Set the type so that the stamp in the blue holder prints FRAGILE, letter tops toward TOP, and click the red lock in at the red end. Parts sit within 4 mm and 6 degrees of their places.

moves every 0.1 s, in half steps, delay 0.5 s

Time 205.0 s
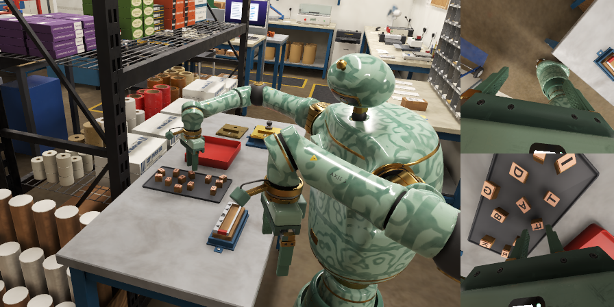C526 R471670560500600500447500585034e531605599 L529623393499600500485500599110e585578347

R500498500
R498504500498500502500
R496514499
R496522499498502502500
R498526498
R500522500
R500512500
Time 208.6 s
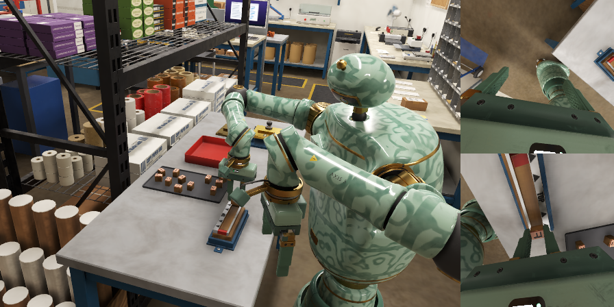C526 R512663499500600499404500528025e510602571 L529623393499600500485500599110e585578347

R503510505500498500500
R503510505
R502510502
R500510500
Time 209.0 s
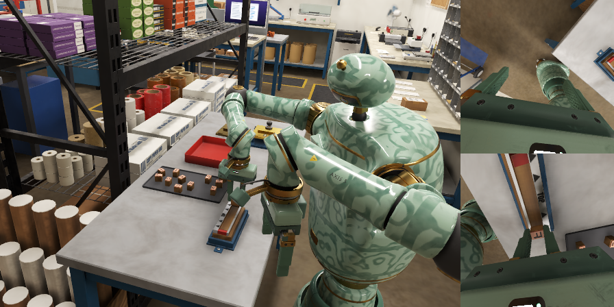C526 R512664499500600499404500528025e510602571 L529623393499600500485500599110e585578347

R500510500
R502508502
R501506504
R501504504
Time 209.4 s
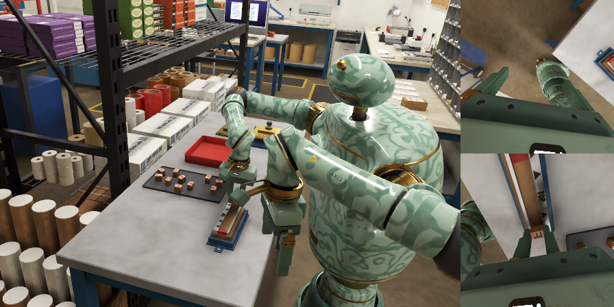C526 R513666499500600499404500527025e510603572 L529623393499600500485500599110e585578347

hold
hold
hold
hold
